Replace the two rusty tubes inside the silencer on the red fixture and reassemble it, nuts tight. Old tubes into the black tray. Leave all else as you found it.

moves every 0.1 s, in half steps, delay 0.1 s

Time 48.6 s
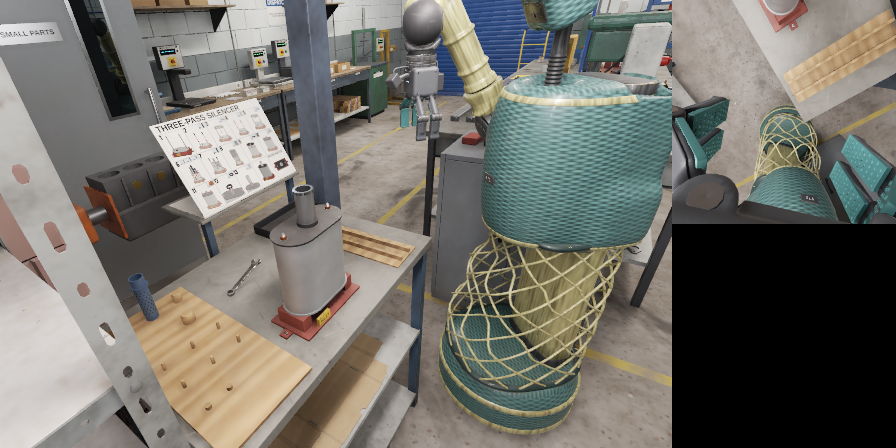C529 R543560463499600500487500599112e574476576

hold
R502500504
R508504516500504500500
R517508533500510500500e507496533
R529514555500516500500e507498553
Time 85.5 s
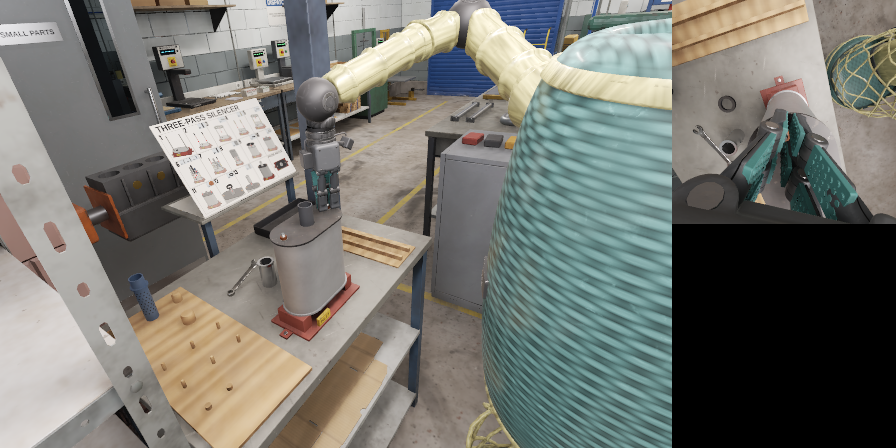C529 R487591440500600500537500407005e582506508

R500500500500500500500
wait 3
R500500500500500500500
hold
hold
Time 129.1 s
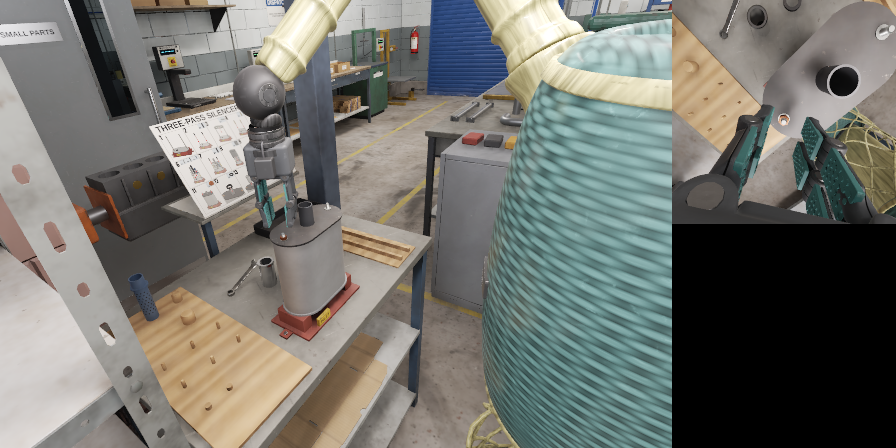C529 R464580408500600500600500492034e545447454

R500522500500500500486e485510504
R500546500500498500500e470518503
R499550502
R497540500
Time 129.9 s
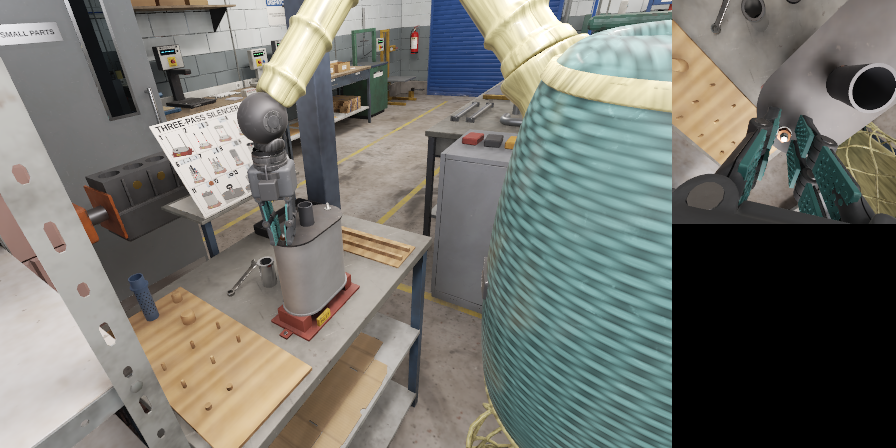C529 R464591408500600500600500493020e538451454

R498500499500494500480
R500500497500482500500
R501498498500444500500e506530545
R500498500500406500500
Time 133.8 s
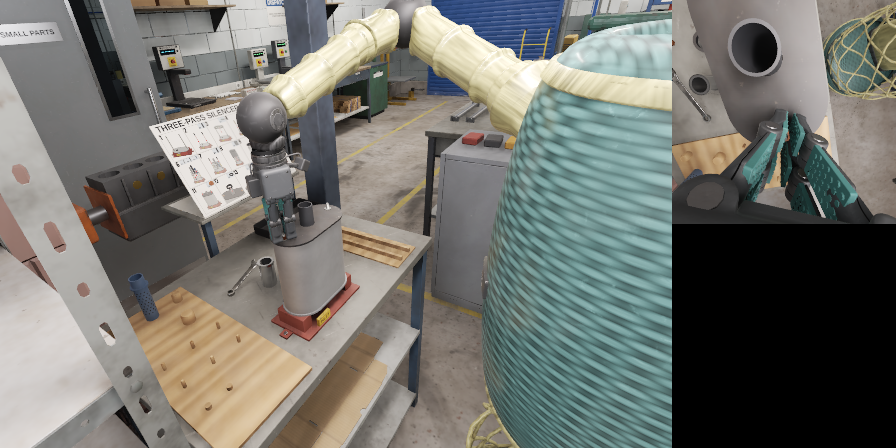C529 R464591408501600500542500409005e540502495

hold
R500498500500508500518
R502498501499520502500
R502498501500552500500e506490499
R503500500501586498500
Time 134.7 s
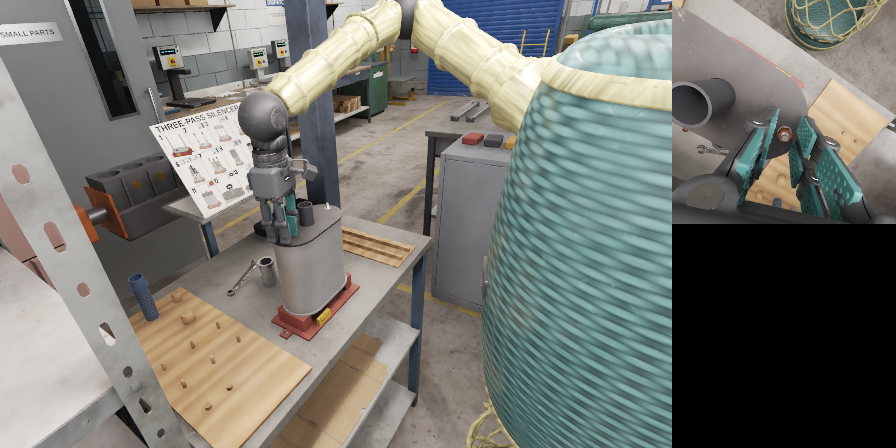C529 R464590408500600499449499414024e541496493

R500500497501602498500
R498498499501600498500e500474487
R501498498501600498500
R501500498500602500500e501474486
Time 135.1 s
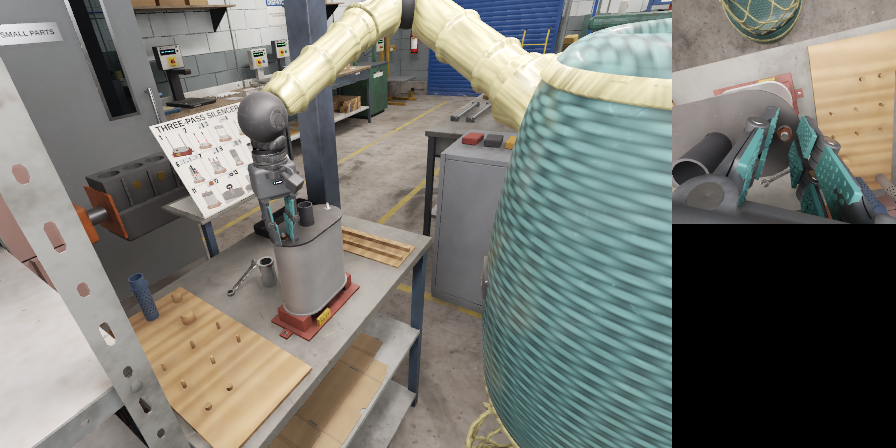C529 R464590408500600500406500465024e541491491

R498500499502602501500
R498500499501600498500e499472482
R500498497501600498500
R501498498501602498500e500468480
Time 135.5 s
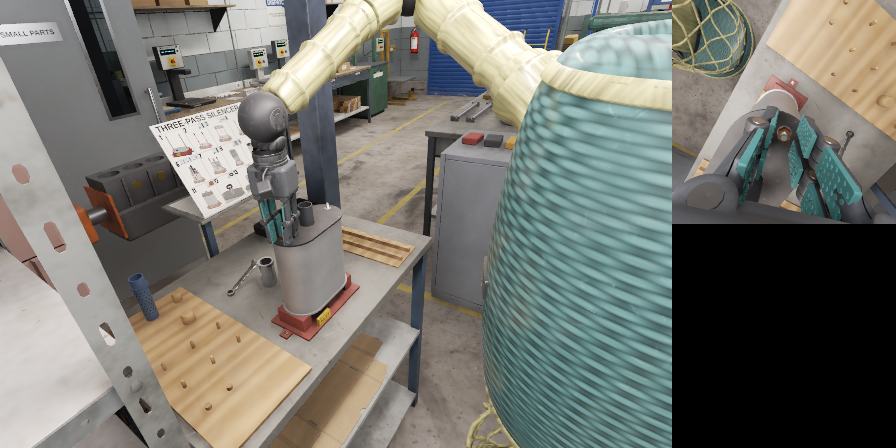C529 R464591408500600500413500550024e541483486

R500498500500604500500
R500500500500604500500e499464474
R498500499501604498500e498464473
R498498499501606498500
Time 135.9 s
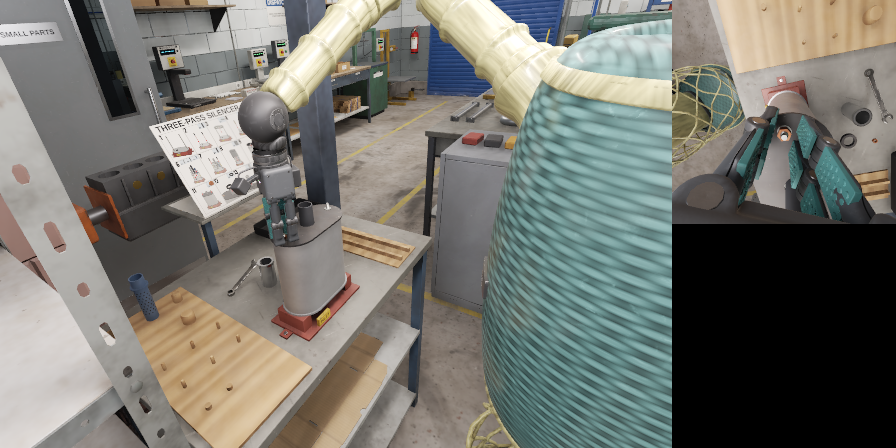C529 R464590408500600500466500594024e541477482

R500498497500606500500e499456464
R500498497500606500500
R500500500501606498500e497454458
R500500500501608498500
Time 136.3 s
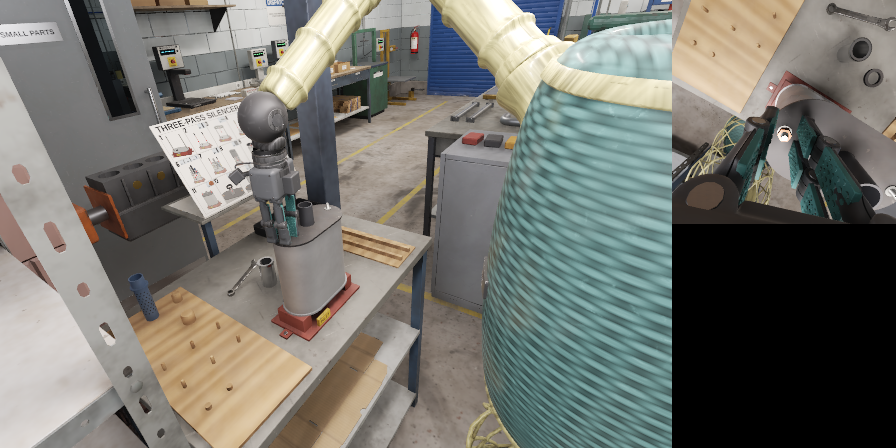C529 R464590408500600500545500589024e540467474

R500500500500612500500e497448445
R500498500500614500500e494446438
R500498500501616498500e491444428
R500500500501616498500
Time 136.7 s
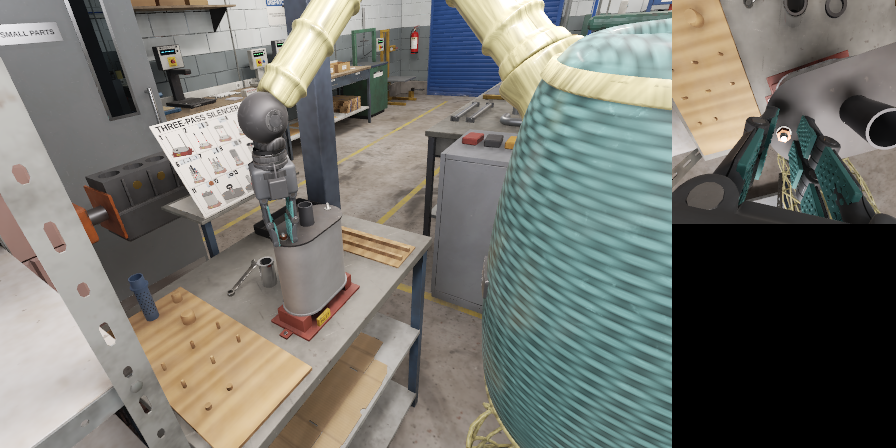C529 R464590408500600500599500512024e538453457

R500500497500616500500e491446413
R500498497500616500500e490450410
R502500501501588498500
R500498500501542498500e497484465
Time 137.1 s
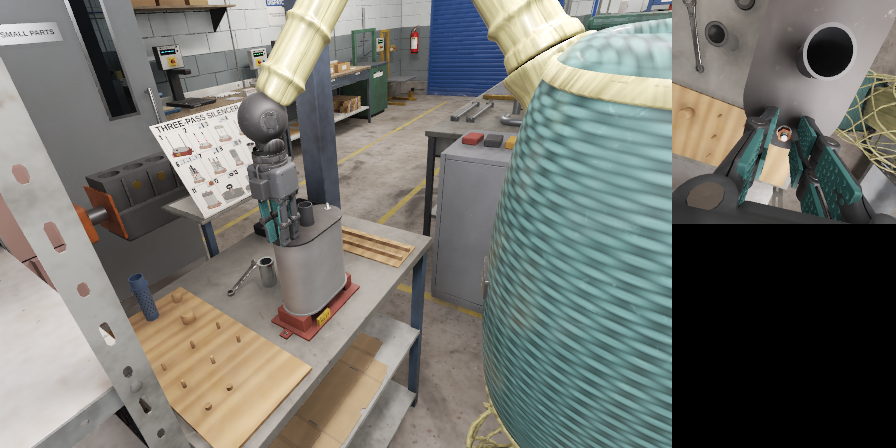C529 R464590408500600500581500441024e537444442

R500500500500510500500
hold
hold
hold
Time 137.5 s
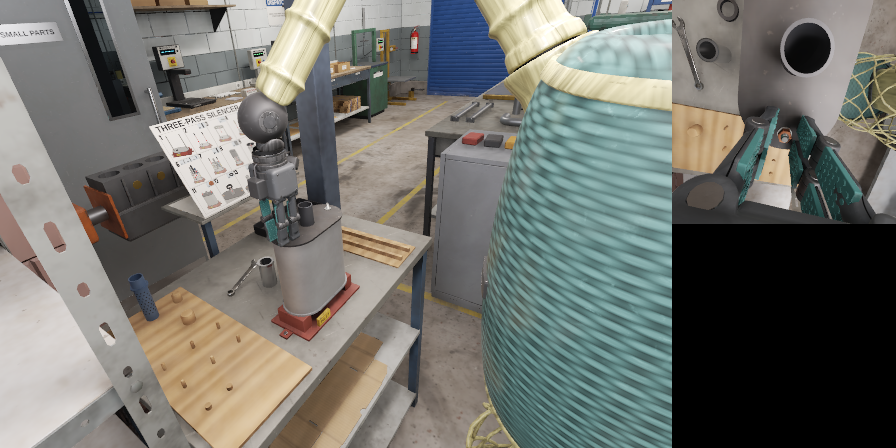C529 R464591409500600499574500433024e536442438

hold
R500500497
hold
hold
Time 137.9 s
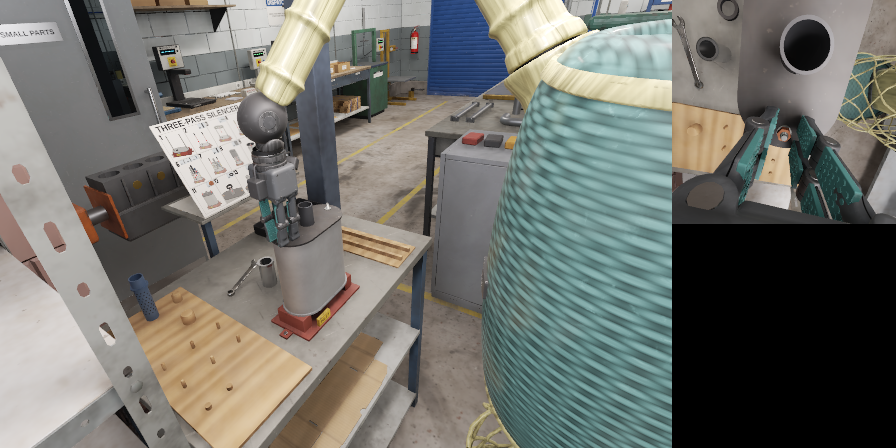C529 R464591408500600500574500433024e536442438

R501500498500494500476
R501500498500482500500
R500500500500442500500e505522549
R500498500500404500500e510542583
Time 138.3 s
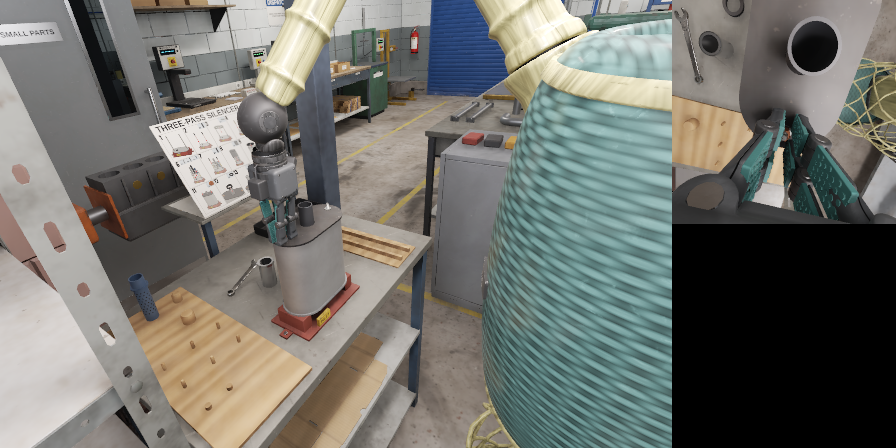C529 R464591408500600500587500451008e537444442

R500498497499386502500e512554594
R500498497499382502500e511560591
R500498497497384500500
R500498497497384500500e508562579
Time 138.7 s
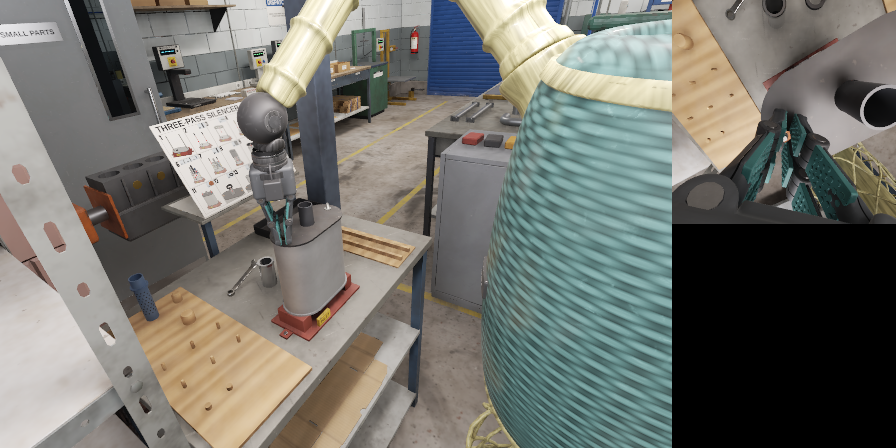C529 R464591408500600501593500536007e539456461

R500498497497386500500e507562573
R501498496497388500500e505560564
R501498496497392500500
R501498496497394500500e504552548
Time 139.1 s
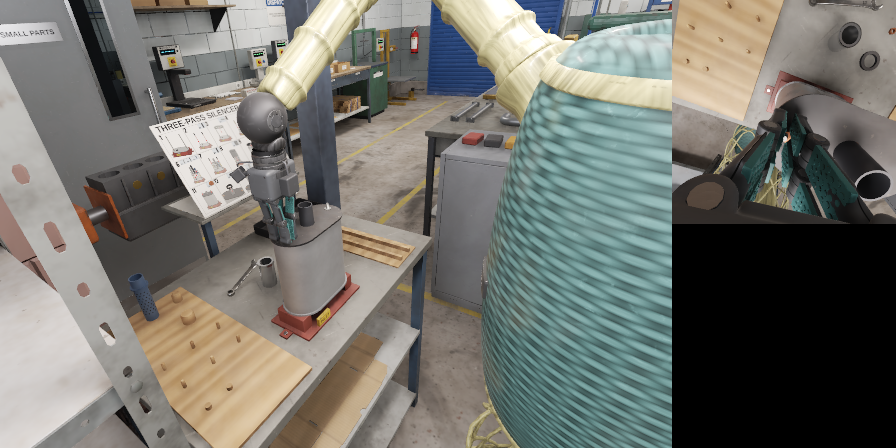C529 R464591408500600501534499594007e540468474

R501498496497394500500
R501498496497394500500e504548538
R501498496497394500500
R501498496497394500500e503544532
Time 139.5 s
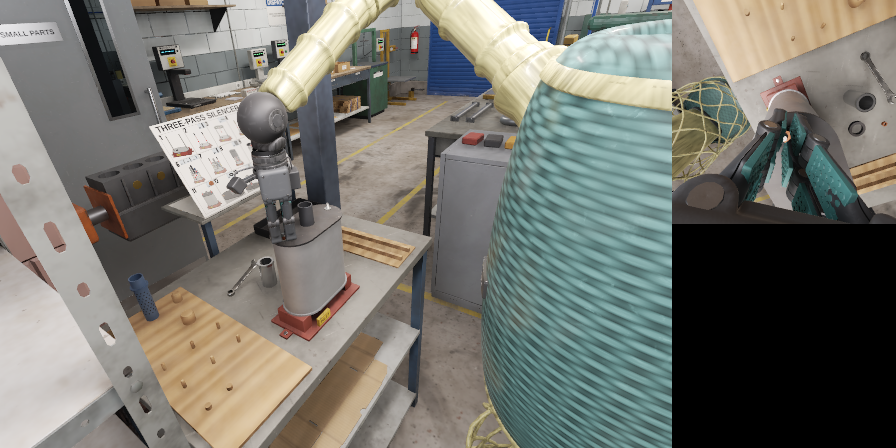C529 R464591408500600500455500589007e540477482

R502498497499396502500e501544531
R502498497497398500500
R502498497497398500500e503534522
R502498497499398502500e503536522
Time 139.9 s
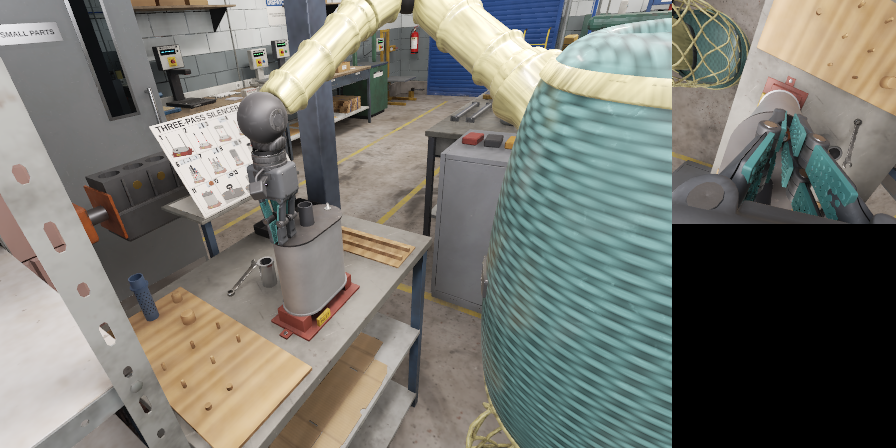C529 R464591408500600500405500530007e540485487

R502498497499400502500
R502498497497400500500e502532517
R502498497497398500500
R502498497497398500500e502530517
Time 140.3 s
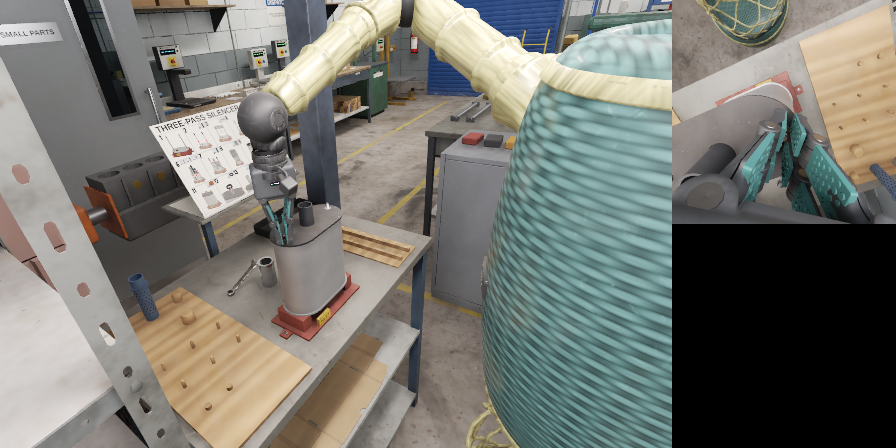C529 R464590408500600500407500464007e540490490

R502498497498398499500
R502498497499400502500e500528513
R502498497497400500500
R501498498498398499500e500528513
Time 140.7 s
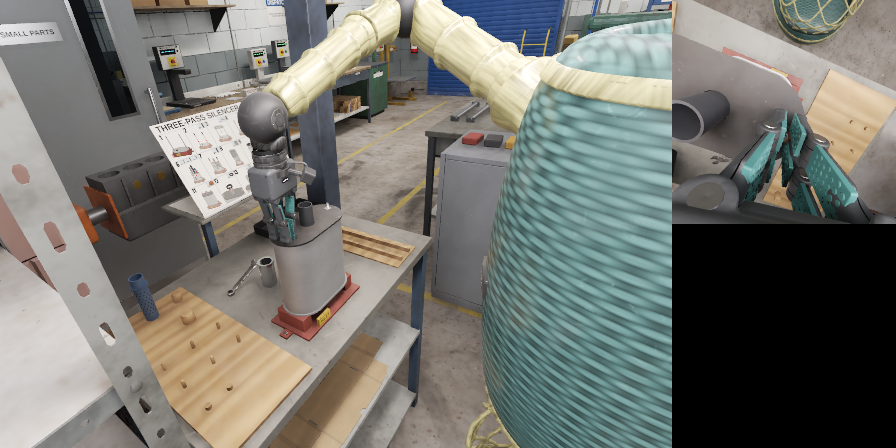C529 R464590408500600500459500409007e540496493

R501498498500398500500
R501498498499400502500e502526511
R501498498499422502500
R501498498500464500500
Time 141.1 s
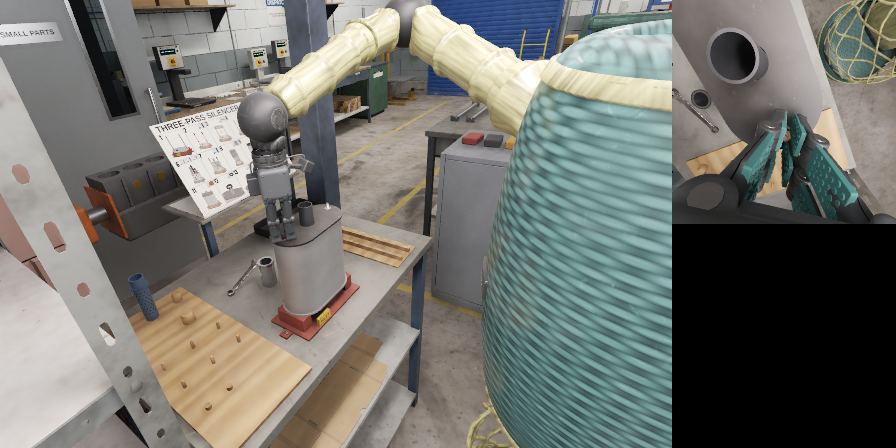C529 R464590408500600500537500407007e540502496

R501498498500492500500
hold
hold
R501498498500506500516
R501498498498518499500
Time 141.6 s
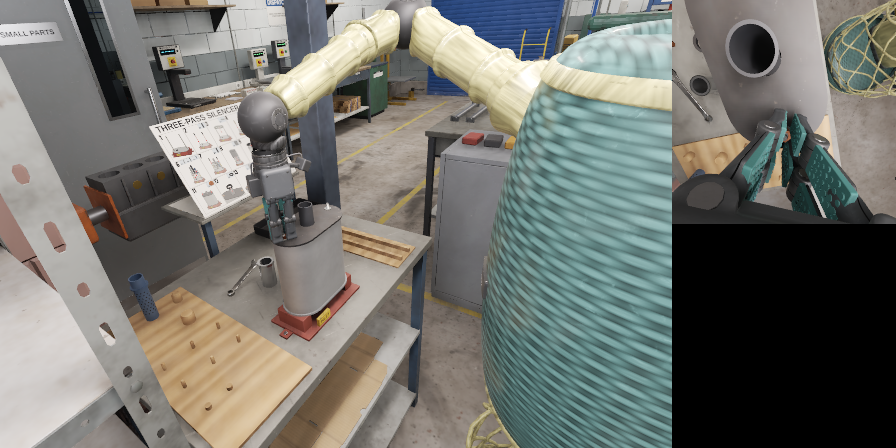C529 R464590408500600500541500409007e540502496

R501498498500550500500e501490496
R501498498501584498500
R501500498501598498500e499480492
R498500499500602500500
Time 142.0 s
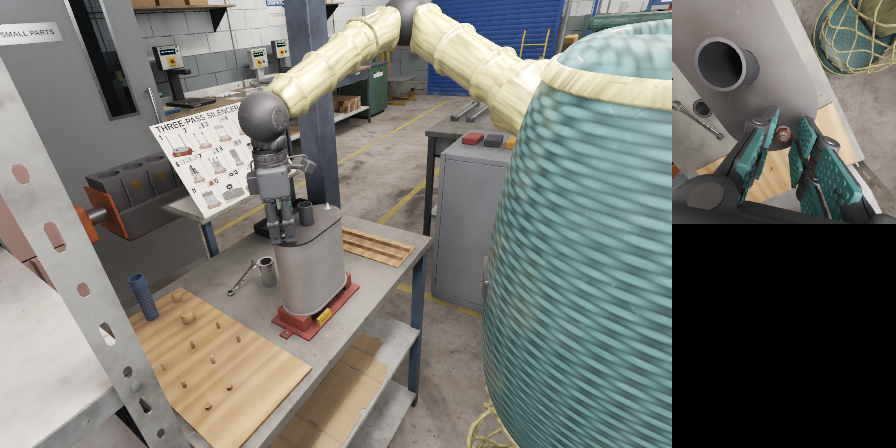C529 R464590408500600500505500400024e540500495

R500500497500602500500e502478491
R501498498501600498500
R501498498501600498500e501476488
R498500499500602500500
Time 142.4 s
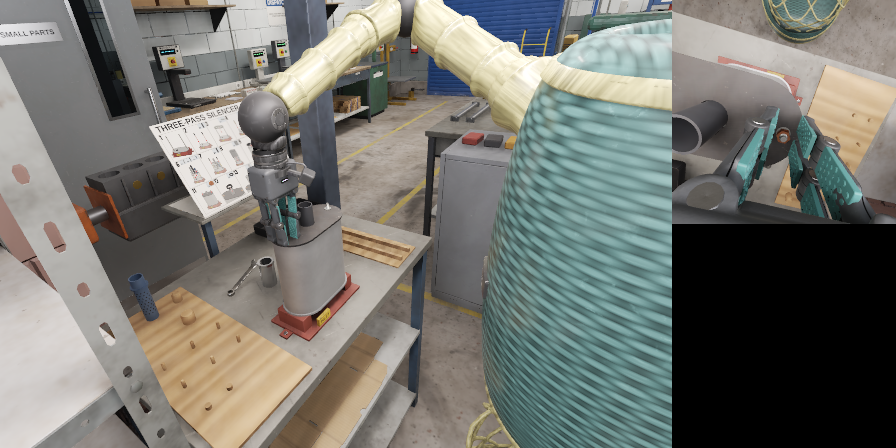C529 R464590408500600500426500432024e540494492

R500500500500602500500e500476487
R501498498501600498500
R501500498501600498500e499472484
R500500497500602500500
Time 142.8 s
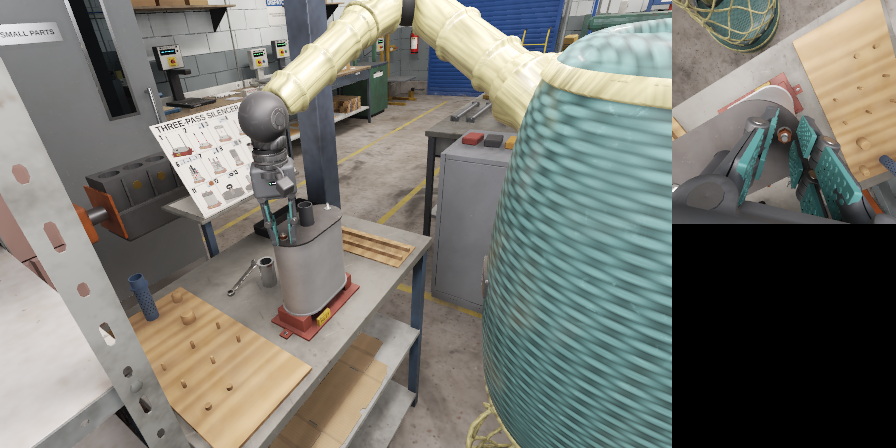C529 R464590408500600500400500503024e540487489

R498498499501602498500e500472483
R498498499501600498500
R500500500500602500500e500466477
R501498498500606500500e499464474
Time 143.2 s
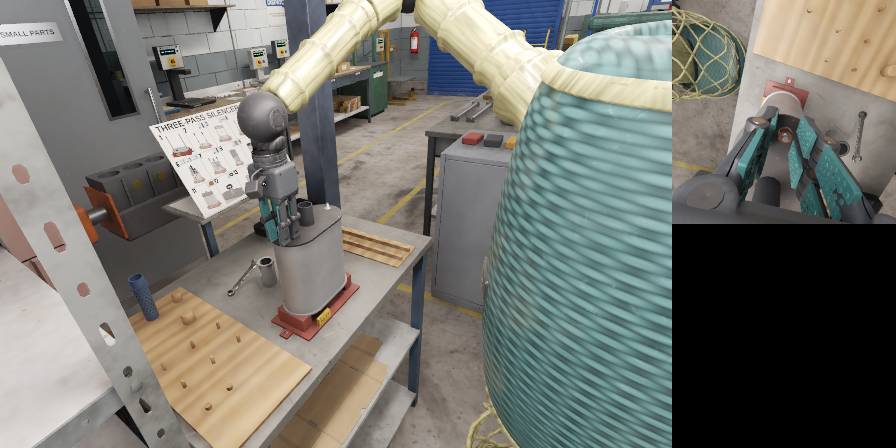C529 R464590408500600500425500566024e540482485

R501498498501606498500e498462473
R498500499501606498500
R498500499500606500500e498458466
R500500500500604500500
